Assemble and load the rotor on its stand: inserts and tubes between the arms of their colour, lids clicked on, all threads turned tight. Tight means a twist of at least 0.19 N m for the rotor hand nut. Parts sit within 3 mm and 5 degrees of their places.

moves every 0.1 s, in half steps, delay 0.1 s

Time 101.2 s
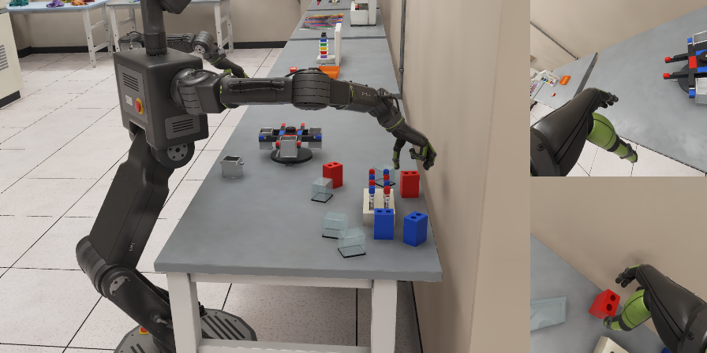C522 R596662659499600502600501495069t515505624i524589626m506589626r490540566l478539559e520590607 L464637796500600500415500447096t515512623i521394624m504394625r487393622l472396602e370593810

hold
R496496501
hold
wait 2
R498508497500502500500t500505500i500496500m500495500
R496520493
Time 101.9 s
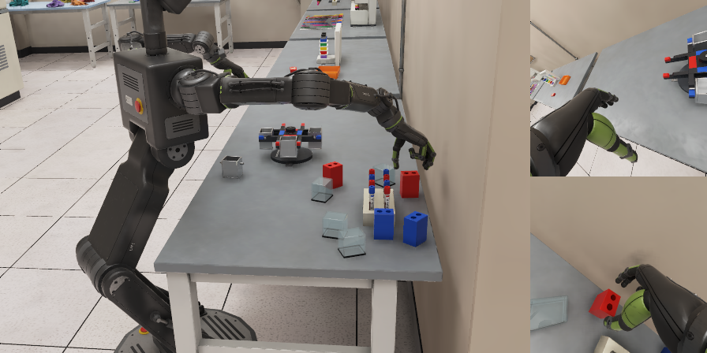C522 R596662659499600502600501495069t515505624i524589626m506589626r490540566l478539559e520590607 L464637796500600500415500447096t515512623i521394624m504394625r487393622l472396602e370593810

R497528495i500496500m500495500
R499526498t500504500i500496500m500495500
R497516499t500504500i500496500m500495500
R497504499t500504500i500496500m500494500
R497500499t500504500i500495500m500494500
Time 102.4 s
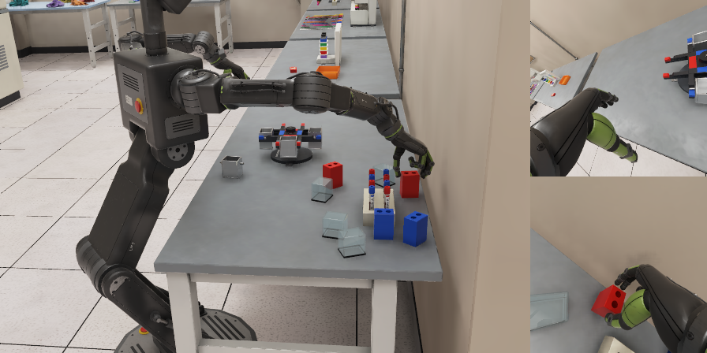C522 R596668658499600502600501494055t515511624i524582626m506581626r490540566l478539559e521592607 L464637796500600500415500447096t515512623i521394624m504394625r487393622l472396602e370593811

Rt500504500i500495500m500494500
Rt500504500i500495500m500494500
Rt500499500i500494500m500499499
Ri500494500
Rt500503500i500499500m500497499
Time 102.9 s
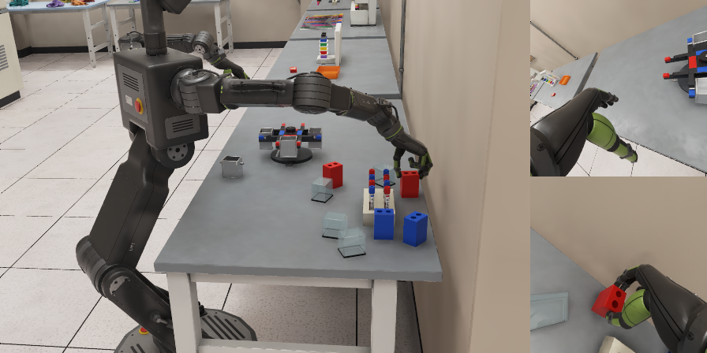C522 R596669658499600502600501494046t515514625i524575626m506575626r490540566l478539559e521592607 L464637796500600500415500447096t515512623i521394624m504394625r487393622l472396602e370593810

Rt501512499i499497499m500494499r500501499l501500499
R497494499t502519497i499495498m500491498r500500497l501500497
R497478499t501520497i499492499m500491498
R495458503501500497500i499491499m500490498r500500497l501500497
R487436509501502497500m500489497r500500497
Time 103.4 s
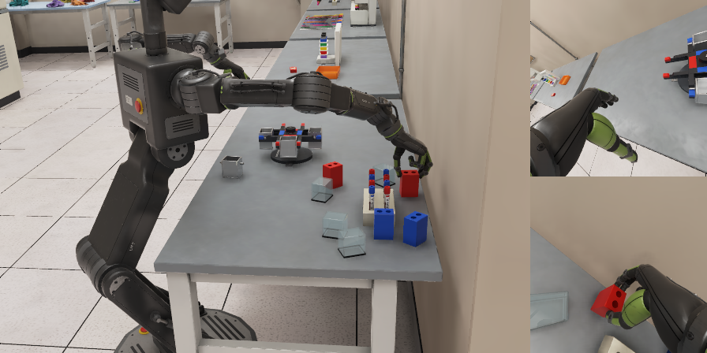C522 R596667658499600502600501494044t515515624i524575625m506574625r490540563l479539557e520592607 L464637796500600500415500447096t515512623i521394624m504394625r487393622l472396602e370593810

R478418517i499491498r500500497l500500498
R460412533499502498500r500500497l500500498e490464492
R439416549499502496500
R422432563499502496500r500501497l500501498
R414446573499502496500
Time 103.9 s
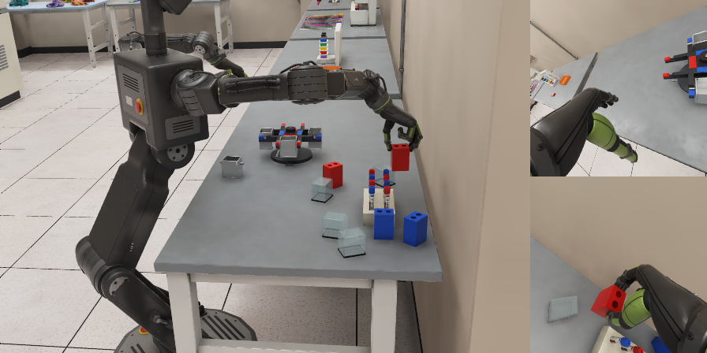C522 R587647665502600502600498493043t515515624i524574625m506573625r491540559l479539554e518585603 L464637796500600500415500447096t515512623i521394624m504394625r487393622l472396602e370594810

R410462578e511476528
R407474577498502497500r499501499l500501499e516470542
R405482578499502496500e518470553
R405490578499502496500e520476563
R404492579499502496500r500502499l500501499e521476580
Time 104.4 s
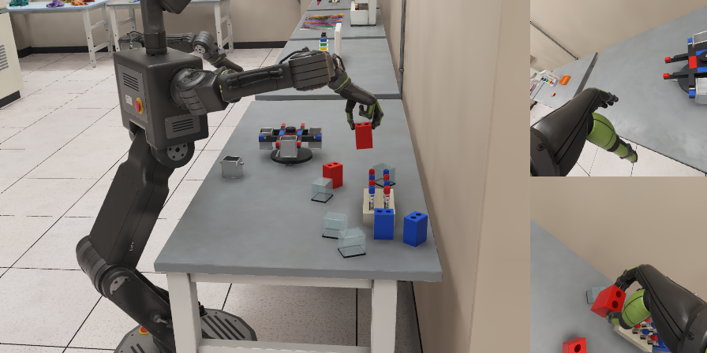C522 R562637685507600501599493491043t515515624i524574625m506573625r490541557l478541552e520578612 L464637796500600500415500447096t515512623i521394624m504394625r487393622l472396602e370593811

R404496577501504497500e518476591
R404498577501504497500e515480600
R405500578498502497500e510484610
R407500577498502497500e502486616
R408500575501502497500e493490617
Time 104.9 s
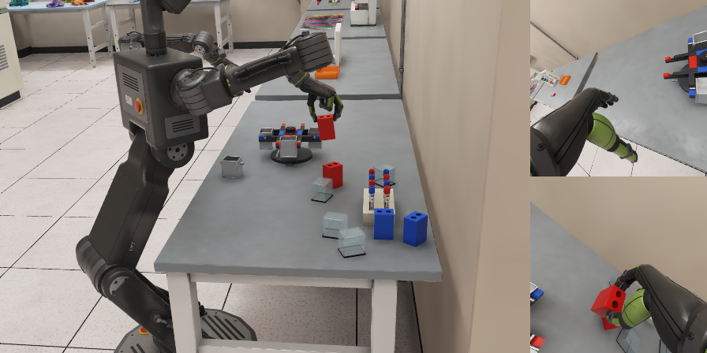C522 R536637707511599500599489488043t515515624i524574625m506573625r490543556l478542551e524572638 L464637796500600500415500447096t515512623i521394624m504394625r487393622l472396602e370593811

R412500570501500497500e479480614
R422500563501500497500e466474608
R434502553501502497500e469486587
R445504543e473500572
R461508528500500500500
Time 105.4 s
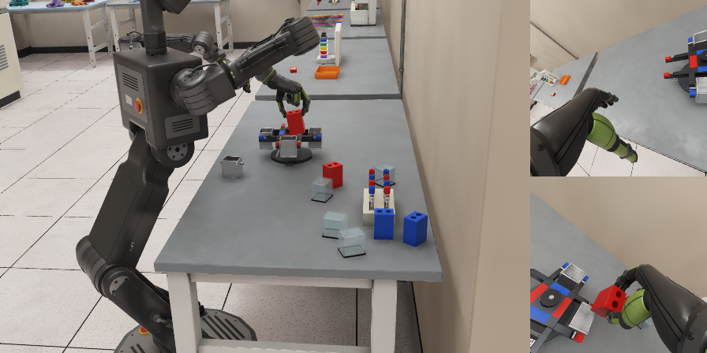C522 R513638725515599500598485487043t515515624i524574625m506573625r490543556l478542551e518567667 L464637796501600500415500447096t515512623i521394624m504394625r487393622l472396602e370593811

R475510516
R488506508
hold
hold
R498498497
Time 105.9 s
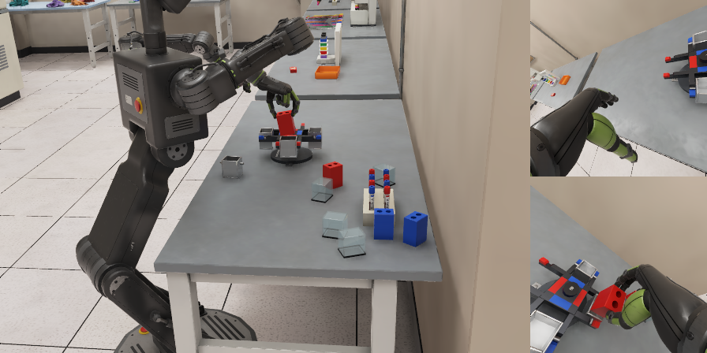C522 R507640730515599499598485486043t515515624i524574625m506573625r490543556l478542551e515568675 L464637796501600500415500447096t515512623i521394624m504394625r487393622l472396602e370593811

hold
R501500497498500501500
R502504496496498501500
R503508493496498501500
R501508494497500499500
R501508497
